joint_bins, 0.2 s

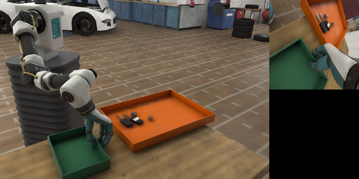R joints 41 41 61 49 -87 -80, 519 -559 19, 7 -38 -92, 55 79 -28, 7, tips 19 35 124, 25 58 125, 4 55 124, -12 53 120, -27 54 109. Torso joints 374. Camera 789 -1182 539, -19 89 -41, 98 22 2

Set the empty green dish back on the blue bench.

128 128 128 128 128 128 55 126 127 128 126 130 128 128 131 128 127 131 128 128 131 128 128
